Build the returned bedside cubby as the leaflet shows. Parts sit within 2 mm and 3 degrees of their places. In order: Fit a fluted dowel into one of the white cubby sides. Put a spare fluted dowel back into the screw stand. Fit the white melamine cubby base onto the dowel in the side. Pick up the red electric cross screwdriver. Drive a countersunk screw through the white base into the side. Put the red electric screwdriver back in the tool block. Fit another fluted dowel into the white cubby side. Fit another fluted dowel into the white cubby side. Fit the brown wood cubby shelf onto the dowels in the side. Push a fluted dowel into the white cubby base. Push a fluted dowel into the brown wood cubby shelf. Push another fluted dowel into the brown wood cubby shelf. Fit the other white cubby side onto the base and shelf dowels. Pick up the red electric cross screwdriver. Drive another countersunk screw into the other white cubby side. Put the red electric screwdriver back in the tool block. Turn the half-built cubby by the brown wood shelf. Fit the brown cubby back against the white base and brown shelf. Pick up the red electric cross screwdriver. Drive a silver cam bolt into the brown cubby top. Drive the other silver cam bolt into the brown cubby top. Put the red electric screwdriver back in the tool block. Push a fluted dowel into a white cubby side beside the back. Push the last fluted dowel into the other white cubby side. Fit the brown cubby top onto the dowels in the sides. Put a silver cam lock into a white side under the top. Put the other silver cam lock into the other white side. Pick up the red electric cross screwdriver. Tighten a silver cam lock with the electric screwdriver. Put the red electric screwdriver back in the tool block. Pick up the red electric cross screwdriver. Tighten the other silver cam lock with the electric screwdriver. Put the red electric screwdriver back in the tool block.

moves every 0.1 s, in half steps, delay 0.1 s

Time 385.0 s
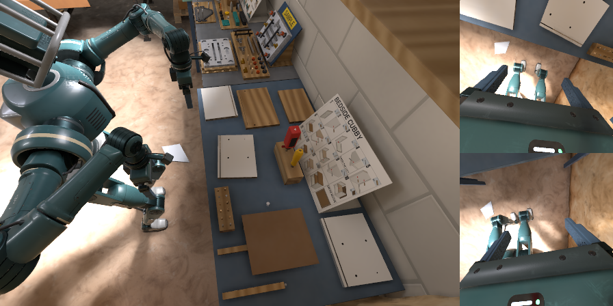C558 R438659325500600501520501402110e400605259 L462645406500600500520501402110e420604467

hold
B499501504
B497505516
B495510531
B492514546
B490517558
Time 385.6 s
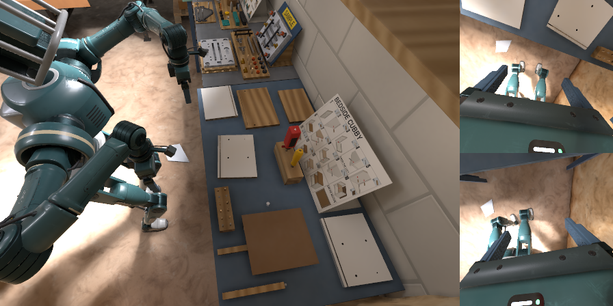C558 R440660335500600501529501404110e408605267 L457645418500600501529501404110e410604475

B488520566
B487521570
B486521571
B487520567
B489518560
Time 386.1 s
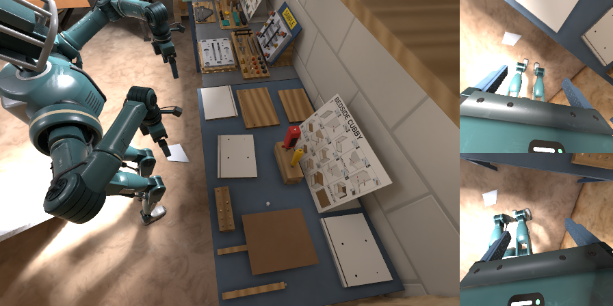C558 R439659368500600501552501415110e425605294 L434645453500600500552500415110e374604496

B491515551
B493511538
B496506523
hold
hold
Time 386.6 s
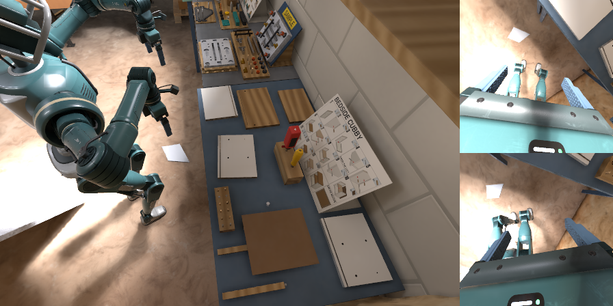C558 R436659383500600501562501422110e431605308 L421645466500600500562500422110e356604502

hold
hold
hold
hold
hold
R505502496500502500460
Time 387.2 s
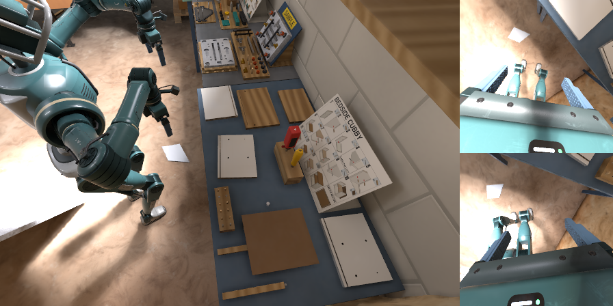C558 R436659383500600501562501422110e431605307 L421645466500600500562501422110e356604502

R512508491500502500460
R529518480500506500460
R545528467500512500460
R561538454500516500460
R572544448500516500460
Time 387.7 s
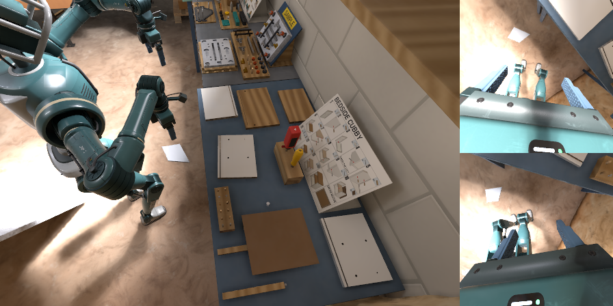C558 R446665376500600502555501417070e431619302 L421645466500600500562500422110e356604502

R578548443497518499460
R578550441497520499460
R580550440497520499466e484582493
R580550440497520499500e485546495
R579548438497520499500e489514494
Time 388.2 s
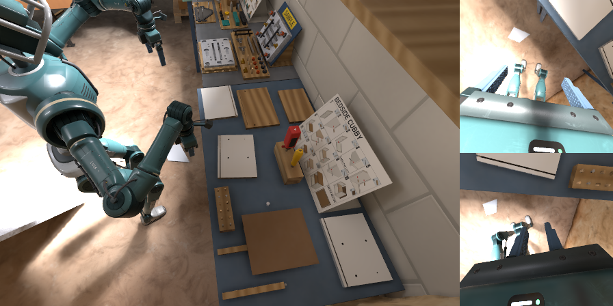C558 R469680359500600501537501407020e428643300 L421645466500600500562500422110e356604502

R581548438497520499500e493498494
R581548440497520499500e502490499
R582548441499520498500e507476501
R577548444499518498500e515450505
R567548447499516498500
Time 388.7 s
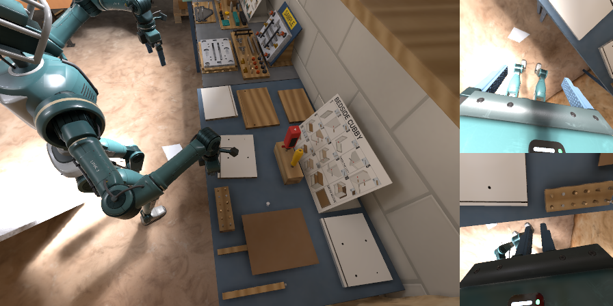C558 R490693344499600501521501402018e429638300 L421646466500600500562501422110e356604502

R555546459499514496500
R540544471499510496500
R523536487
R511528496
R504514499
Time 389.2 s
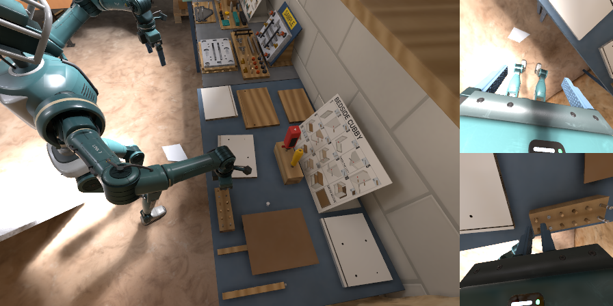C558 R497703339500600500515500401018e435622305 L421645466500600500562501422110e356604502

R502506499
hold
hold
hold
R500504500
R500510500
